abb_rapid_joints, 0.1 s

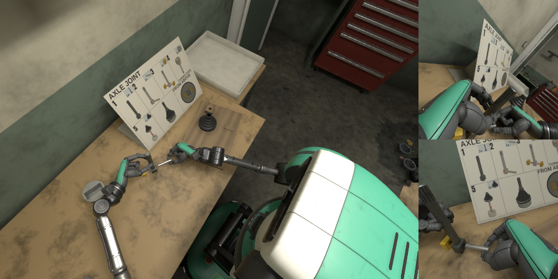R joints 9 19 -27 121 4 -56 77, 504 -33 21, 31 67 -67, 92 -40 3, 0, tips 15 37 124, 16 58 125, 7 45 63, -10 42 56, -22 42 50. L joints 42 35 -36 83 116 -53 5, 536 44 100, -37 -88 -29, -92 40 -3, 12, tips 15 -32 124, 23 -59 125, 6 -59 125, -10 -43 56, -22 -42 51. Torso joints 241. Base. Camera 225 170 867, 23 -41 -88, -77 -63 9
T_ROB_R: MoveAbsJ [9.3,19.3,-26.9,120.7,3.9,-55.8,77.0], vmax, fine, tool0;
T_ROB_R: g_MoveTo 0.0;
T_ROB_R: Set_thumb [15.4,37.2,124.0];
T_ROB_R: Set_index [15.9,58.1,124.9];
T_ROB_R: Set_middle [6.8,44.8,62.7];
T_ROB_R: Set_ring [-10.3,41.9,55.8];
T_ROB_R: Set_little [-21.9,42.0,50.3];
T_ROB_L: MoveAbsJ [41.6,35.3,-35.8,83.2,116.4,-53.4,4.6], vmax, fine, tool0;
T_ROB_L: g_MoveTo 12.1;
T_ROB_L: Set_thumb [15.4,-31.6,123.8];
T_ROB_L: Set_index [22.7,-59.0,124.5];
T_ROB_L: Set_middle [6.0,-58.6,125.2];
T_ROB_L: Set_ring [-10.2,-42.5,56.0];
T_ROB_L: Set_little [-22.1,-41.7,50.8];
Set_torso [241.3];
Set_base [0.0,0.0,0.0];

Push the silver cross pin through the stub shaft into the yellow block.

T_ROB_R: MoveAbsJ [9.1,19.1,-27.0,120.3,4.2,-55.2,77.3], vmax, fine, tool0;
T_ROB_R: g_MoveTo 0.2;
T_ROB_R: Set_thumb [17.3,57.1,116.3];
T_ROB_R: Set_index [19.1,40.2,117.9];
T_ROB_R: Set_middle [6.8,44.8,62.6];
T_ROB_R: Set_ring [-10.5,42.1,55.7];
T_ROB_R: Set_little [-21.7,42.1,50.4];
T_ROB_L: MoveAbsJ [41.7,35.3,-35.8,83.1,116.4,-53.5,4.6], vmax, fine, tool0;
T_ROB_L: g_MoveTo 0.0;
T_ROB_L: Set_thumb [18.6,-52.4,116.1];
T_ROB_L: Set_index [21.4,-49.0,120.7];
T_ROB_L: Set_middle [5.4,-49.2,120.8];
T_ROB_L: Set_ring [-10.6,-42.0,56.7];
T_ROB_L: Set_little [-21.6,-41.7,51.1];
